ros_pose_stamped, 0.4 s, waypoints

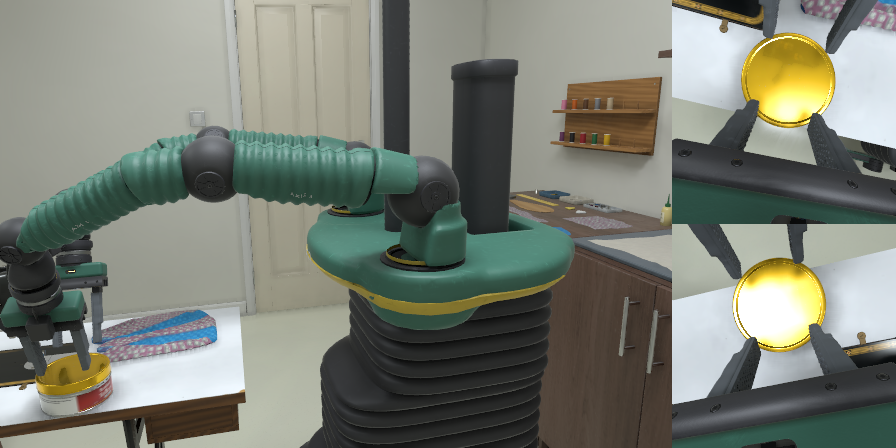R 658 -87 99, 0 34 -94, 100 0 0, 60. L 657 12 97, 0 -34 -94, -100 0 0, 60. Base. Camera 361 905 520, -22 -95 -23, -97 23 -3
right_pose: {position: {x: 0.6581, y: -0.0870, z: 0.0992}, orientation: {x: -0.698, y: -0.695, z: -0.123, w: 0.122}}
right_gripper: {position: 0.0595}
left_pose: {position: {x: 0.6574, y: 0.0120, z: 0.0974}, orientation: {x: 0.696, y: -0.696, z: 0.124, w: 0.123}}
left_gripper: {position: 0.0602}
base: {forward: 0.0000, left: 0.0000, turn_left: 0.000}

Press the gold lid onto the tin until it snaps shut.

right_pose: {position: {x: 0.6588, y: -0.0727, z: 0.0983}, orientation: {x: -0.698, y: -0.695, z: -0.122, w: 0.123}}
left_pose: {position: {x: 0.6578, y: -0.0014, z: 0.0965}, orientation: {x: 0.696, y: -0.696, z: 0.125, w: 0.123}}
base: {forward: 0.0000, left: -0.0001, turn_left: 0.000}
